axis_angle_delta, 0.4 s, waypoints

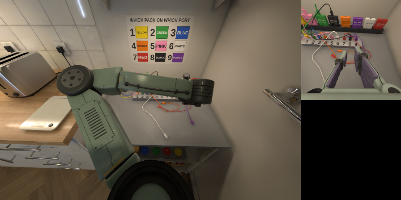R 652 -153 163, 73 -2 -69, 1 -100 4, 20. Base. Head 1 45. Camera 237 1 528, 71 1 -70, 1 -100 0

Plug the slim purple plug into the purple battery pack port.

position: -6.3 -6.9 -3.9; rotation: 0.00 1.00 0.06 28.2
base: 0.0 0.0 0.0
head: -0.1 0.0
